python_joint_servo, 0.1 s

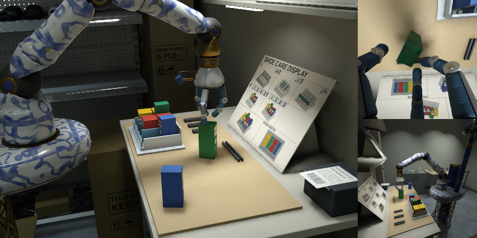R joints 35 42 31 83 -23 62 -46, 574 -142 1009, 0 0 -100, 69 72 0, 46, tips 0 -64 146, 13 8 146, -13 7 146. Torso joints 595. Base. Camera 62 -1067 1388, 38 86 -35, 91 -42 -4
arm.servo_j([0.616, 0.734, 0.538, 1.443, -0.401, 1.075, -0.809])
arm.gripper.move(0.046)
arm.move_thumb(0.000, -0.064, 0.146)
arm.move_index(0.013, 0.008, 0.146)
arm.move_middle(-0.013, 0.007, 0.146)
torso.move(0.595)
base.move(0.000, 0.000, 0.000)

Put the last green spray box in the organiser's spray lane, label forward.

arm.servo_j([0.614, 0.737, 0.536, 1.448, -0.404, 1.066, -0.806])
arm.gripper.move(0.047)
arm.move_index(0.014, 0.008, 0.145)
